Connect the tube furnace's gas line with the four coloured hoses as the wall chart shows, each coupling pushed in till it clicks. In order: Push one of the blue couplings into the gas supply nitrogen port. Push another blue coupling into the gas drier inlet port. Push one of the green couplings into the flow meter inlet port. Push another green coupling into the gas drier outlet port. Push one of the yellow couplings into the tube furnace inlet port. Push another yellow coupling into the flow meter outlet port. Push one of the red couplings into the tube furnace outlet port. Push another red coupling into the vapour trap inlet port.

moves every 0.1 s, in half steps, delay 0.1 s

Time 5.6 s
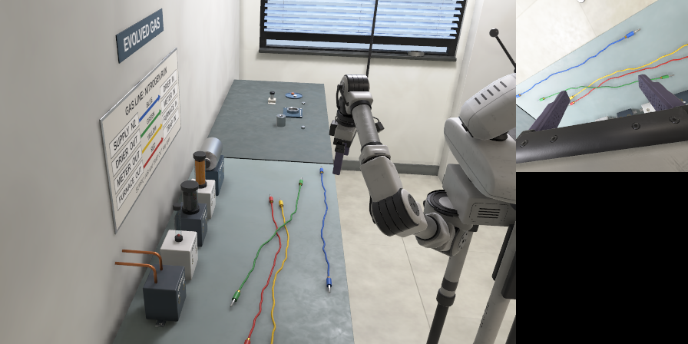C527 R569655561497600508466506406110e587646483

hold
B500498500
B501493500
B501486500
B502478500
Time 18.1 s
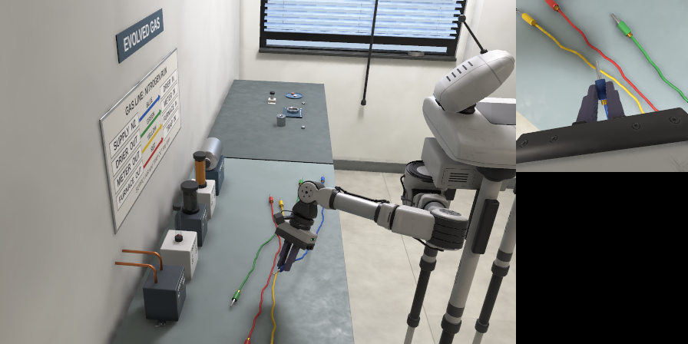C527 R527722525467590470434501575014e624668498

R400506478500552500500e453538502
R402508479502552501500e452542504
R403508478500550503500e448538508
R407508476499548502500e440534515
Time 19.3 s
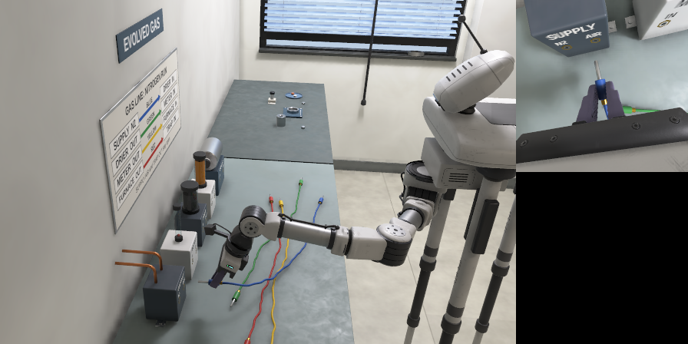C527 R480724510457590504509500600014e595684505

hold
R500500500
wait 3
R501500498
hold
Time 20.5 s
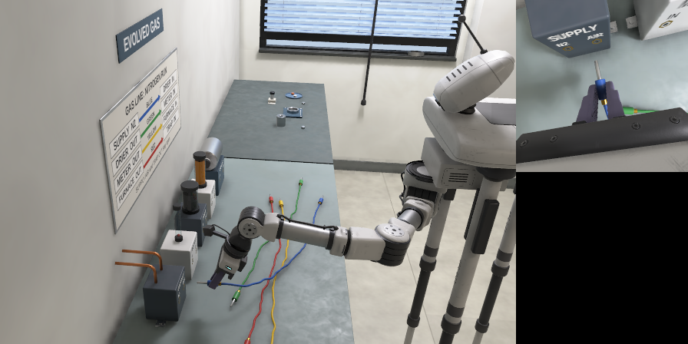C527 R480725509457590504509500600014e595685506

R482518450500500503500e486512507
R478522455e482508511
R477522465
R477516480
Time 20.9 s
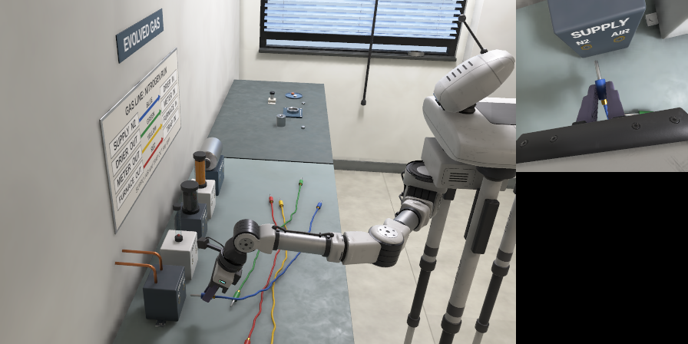C527 R476729500456590504509500600014e591687507

R477508493
R479502500
R480502502
R484500500
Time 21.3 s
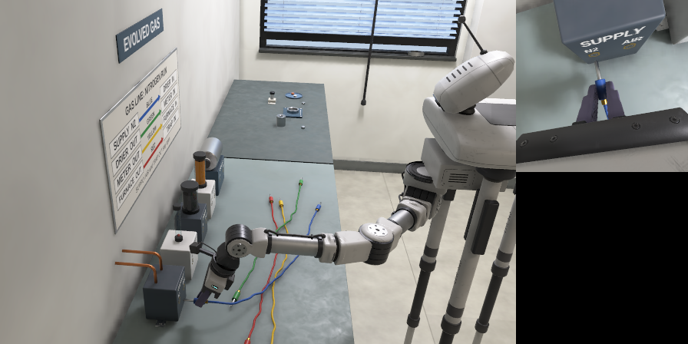C527 R471730498456590504509500600014e586688511

R490500499
hold
hold
R500500500
hold
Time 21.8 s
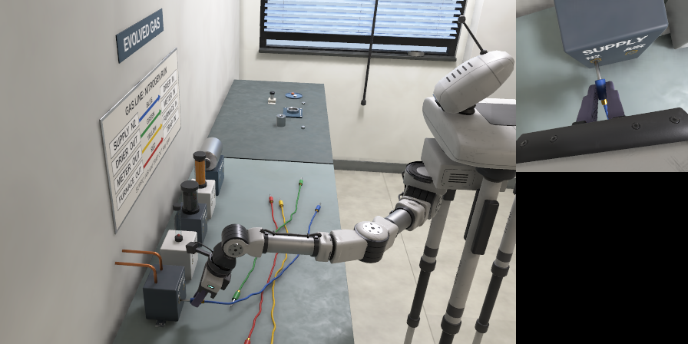C527 R469730498456590504509500600014e583688513

hold
R494500500
R490500499
R480500502500500503500
R472500502
R469500502
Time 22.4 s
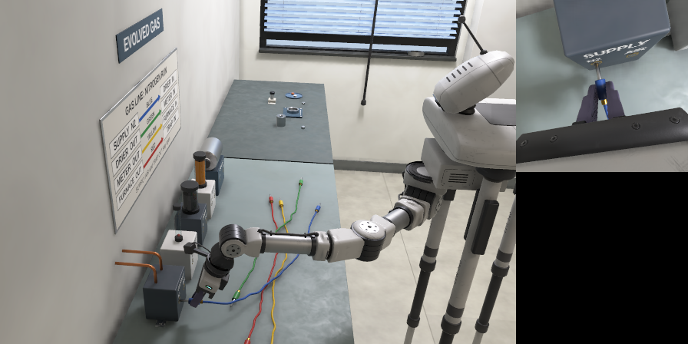C527 R467731499456590504509500600014e581688515

R468500504500500503500
R472500502
R470500504
R477500502
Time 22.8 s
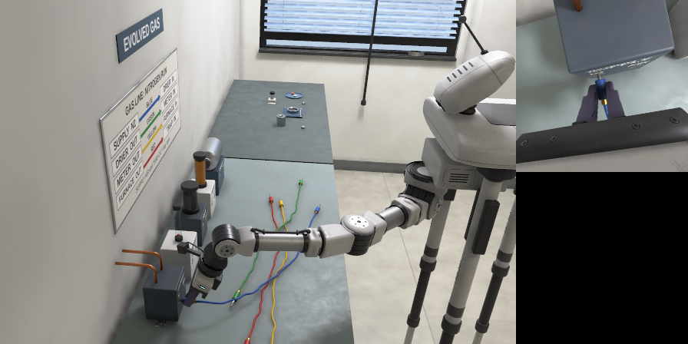C527 R463731499456590505510499600014e575688522

hold
hold
R486500501
R482500503
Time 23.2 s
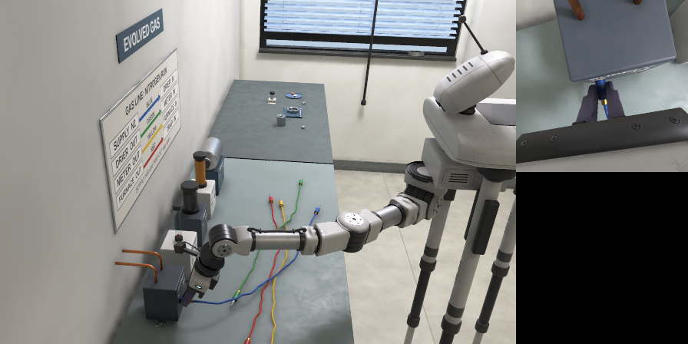C527 R462731499456590505510500600014e573688524

hold
hold
R492500501500500503500
R498500499500500500520
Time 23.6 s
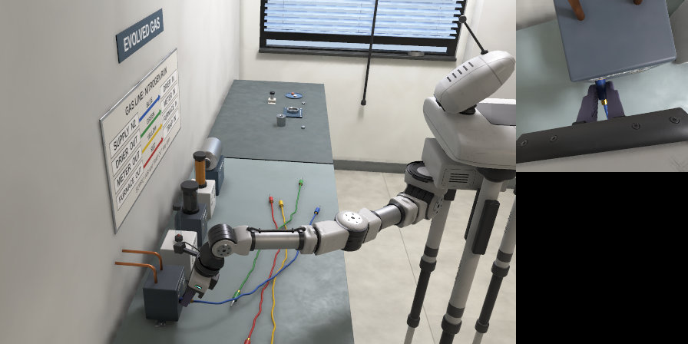C527 R462730499457590505510499600014e572688525

R501500498
hold
hold
hold
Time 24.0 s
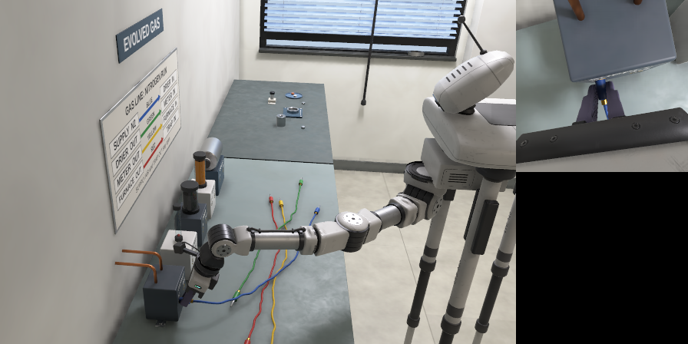C527 R462730499457590505510499600018e572688524

hold
R500498500500500500506
R503492500500502500500
R510484501500504500500
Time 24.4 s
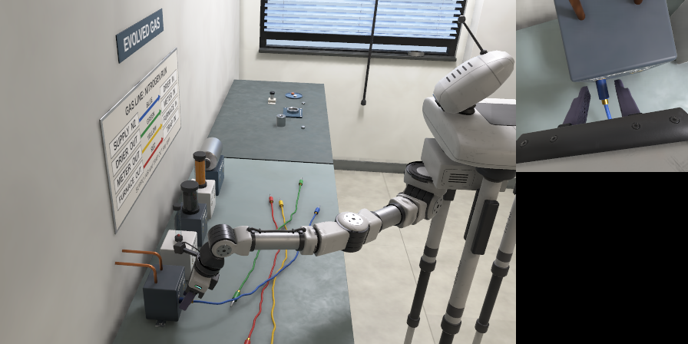C527 R462730499457590505510499600040e572688524

R526472504500508500500
R543464511500514500500e554484446
R565464529500522500500e578486430
R582470546500530500500e592494426
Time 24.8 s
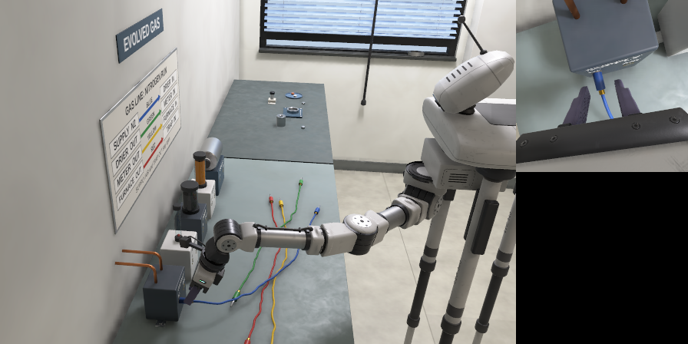C527 R467725500457590507515500599040e579686518

R592482568502536501500e591504431
R589492587502538501500e581510445
R584502601501540498500e564512462
R579504610501540498500e553516472
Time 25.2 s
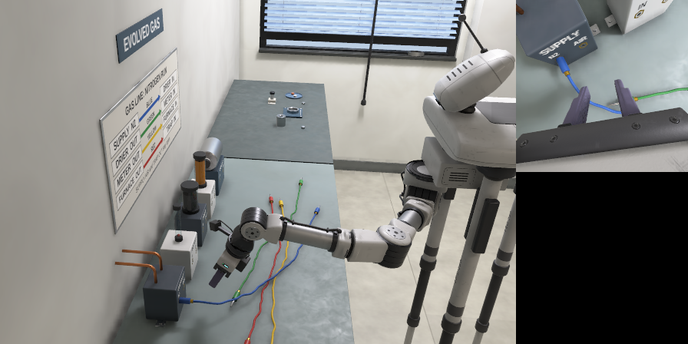C527 R484721513459590517538500593040e597686504

R577504613501542498500e538516480
R578506614501542498500e531514485
R577508613501540498500e526518488
R577506613501540498500e518516492
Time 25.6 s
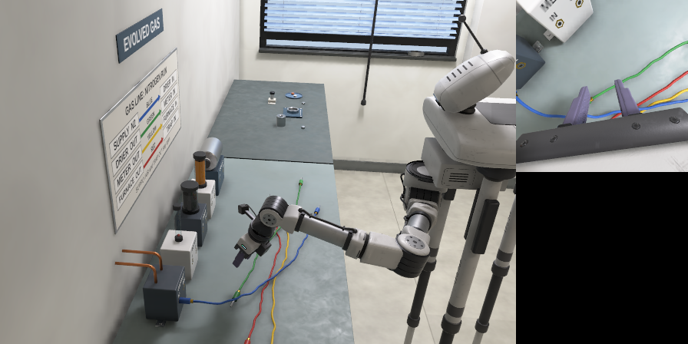C527 R501722536466590528563500578040e607689499

R577506613501540498500e512510495
R577508613501540498500e504510498
R577506613501540498500e497514500
R578506614501540498500e490516502
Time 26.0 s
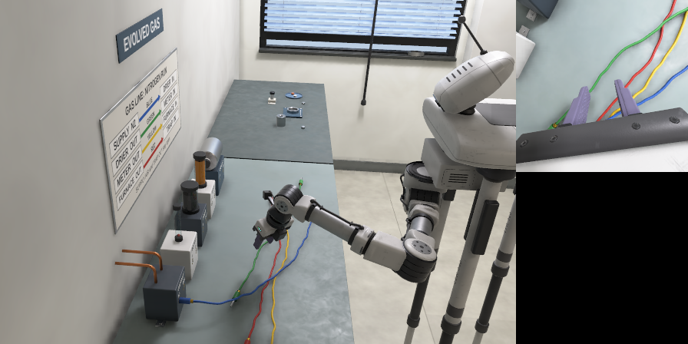C527 R517724559475590536582500558040e610691498

R580506613501540498500e481512507
R578506612501540498500e474510509
R578506612503542500500e464506514
R578506612502542501500e457504519
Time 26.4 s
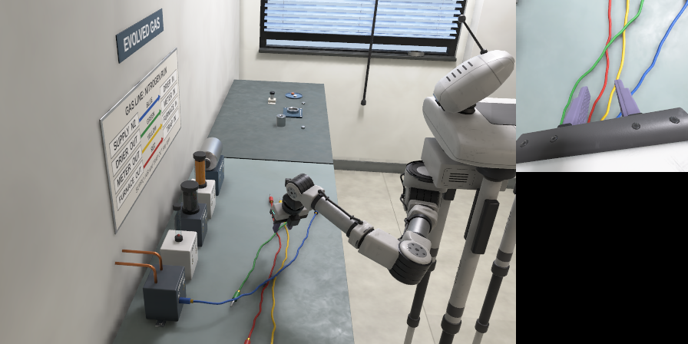C527 R533725582486590542595499533040e606693499

R577508610500540500500e448504524
R576506608501538498500e441500531
R575508603501538498500e436500538
R571508598501538498500
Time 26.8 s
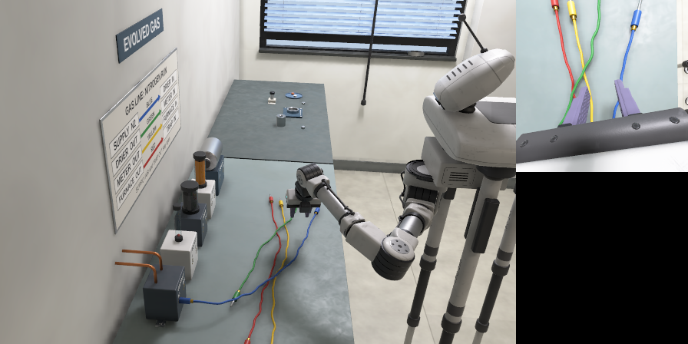C527 R549726605499589545600499504040e596694504

R563508586500536500500
R552508571500532500500
R536506550503522500500
R522504529503512500500
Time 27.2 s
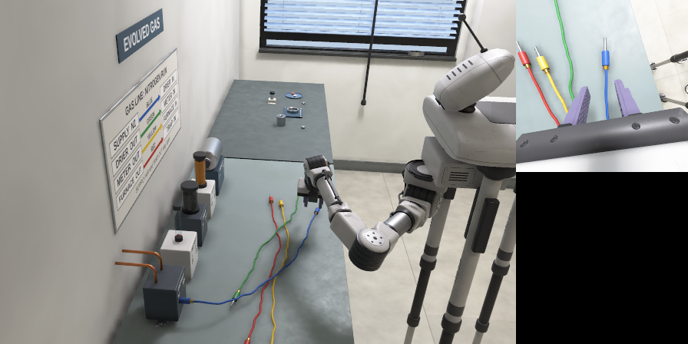C527 R563728623510590543598499478040e583694513

R510502513500506500500
hold
hold
hold
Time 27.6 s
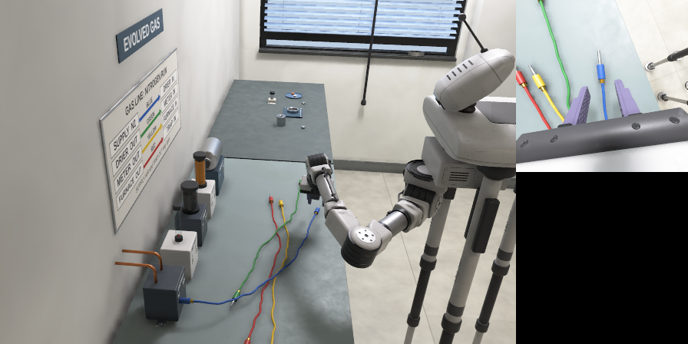C527 R566728627513589543596499472040e580695516

hold
hold
R497500500
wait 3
R502510507500504500496e496494502
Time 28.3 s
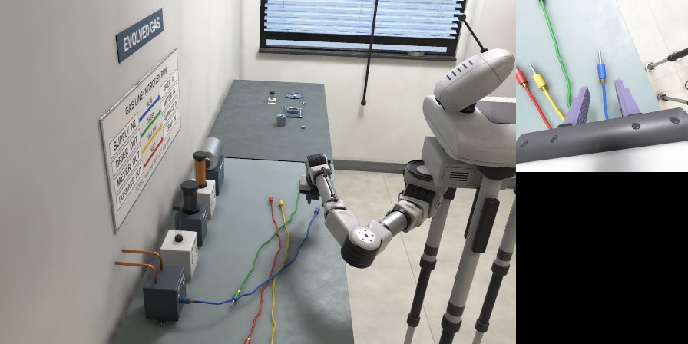C527 R565728627513589543596499473040e580695516

R504522514500506500500e491498508
R506540526500510500500
R508552533500512500500
R510552532500510500500
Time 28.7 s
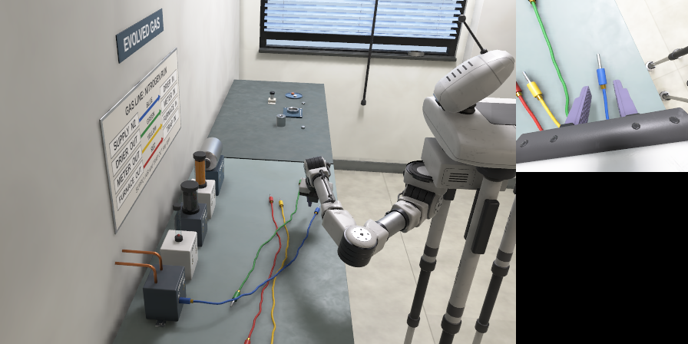C527 R567734631516589542594499467036e578696518

R507544522500506500500e486516517
R505528515
R502516507
hold
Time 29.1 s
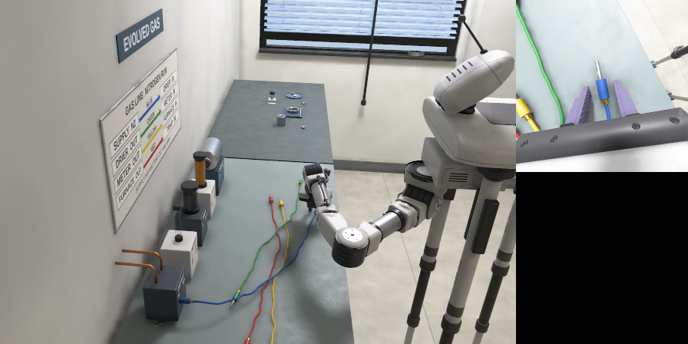C527 R568742635517589542593499463036e574699522

hold
R500504500500500500464
hold
hold
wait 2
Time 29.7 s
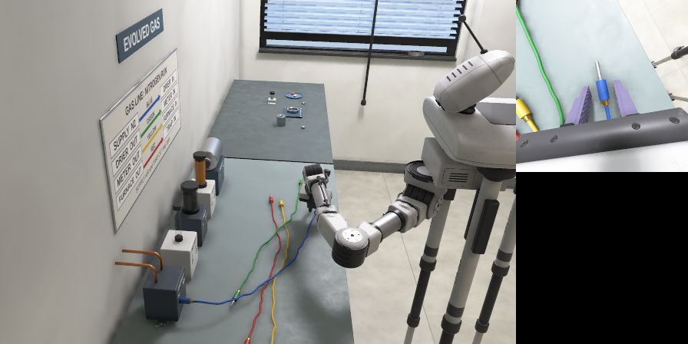C527 R568742635517589542593499463035e574700523

hold
hold
hold
hold
hold
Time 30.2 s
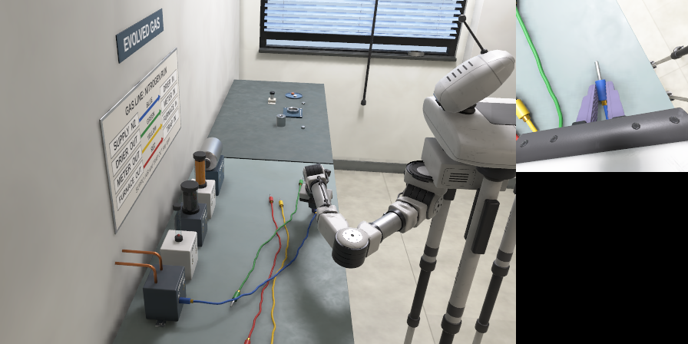C527 R568742635517589542593499463014e574700522

R499494502500498500500
R497484503500496500500
R492466501500488500500
R482454500500480500500
R463452497500470500500
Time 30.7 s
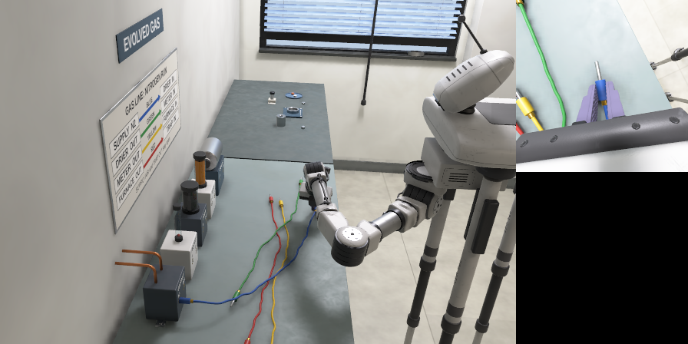C527 R567739636516589542595499467014e574698523

R447456494500460500500e508460491
R434462494500452500500e507456495
R426468494500448500500e505456497
R424472493500448500500
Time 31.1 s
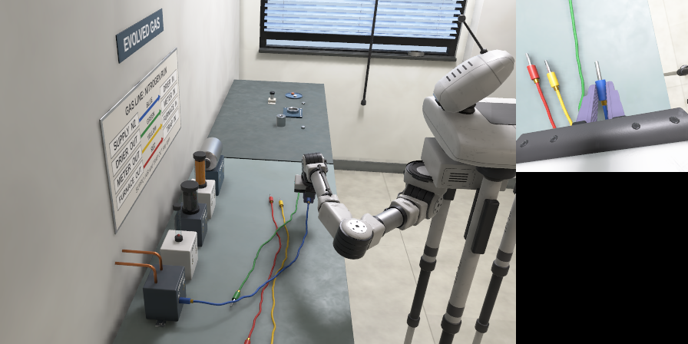C527 R557730635504590544600499494014e575690521

R421472491500446500500
R421472491499446502500
R423476492499446502500e495456515
R423484492500446500500e494458516
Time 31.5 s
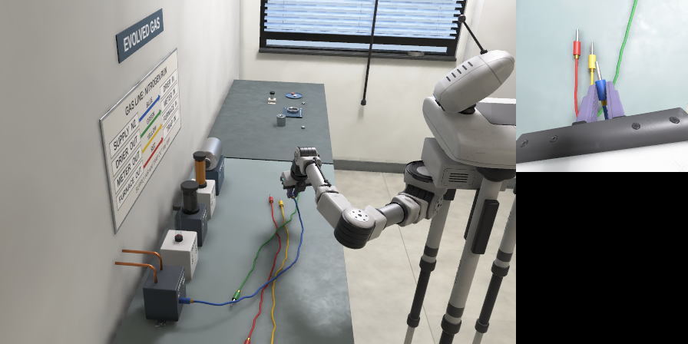C527 R541724633487590542595499533014e575682523

R421490491500446500500e490466521
R420498489499446502500e488470524
R418504488499448502500e485472530
R420506486500448500500e483476533
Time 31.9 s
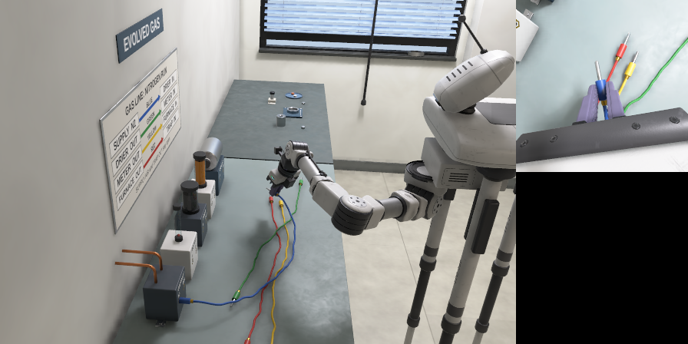C527 R524722631472590533575499566014e573675527

R421508488500446500500e479480537
R422510486499446502500e478482541
R424514485499450502500e476490543
R425520480500456500500e479504534
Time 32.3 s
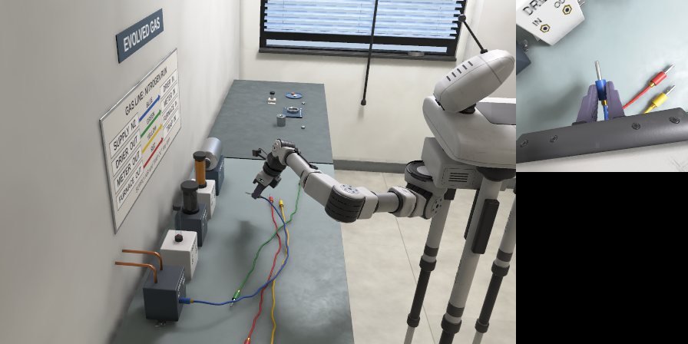C527 R507724628461590519544500590014e568671535

R429526476500462500500e480510530
R439528476500470500500e482510527
R450524481499476502500
R467514490499484502500
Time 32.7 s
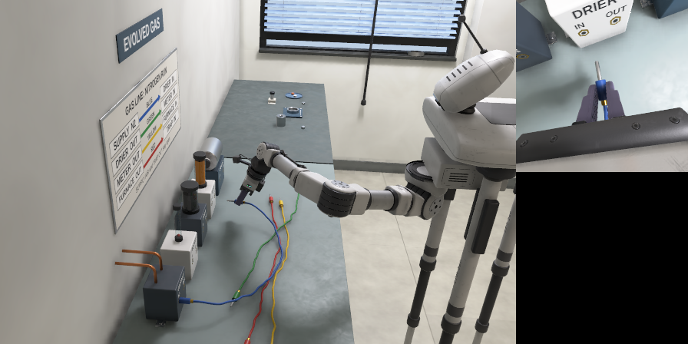C527 R493729623458590507518500598014e564672542

R481506497500492500500
R493502499500496500500
hold
R500500500
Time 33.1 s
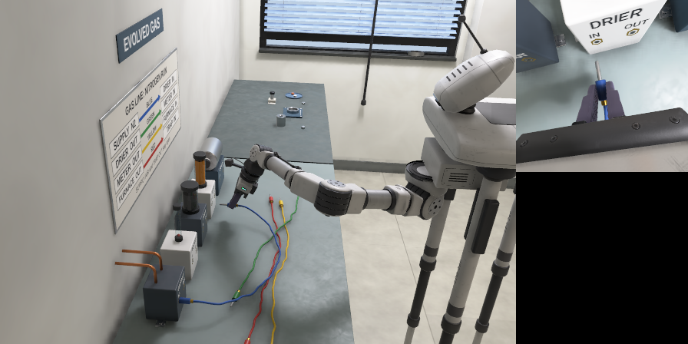C527 R488731622457590503510501600014e562673545

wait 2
R496500502
R492500506
R487500510
R482502511
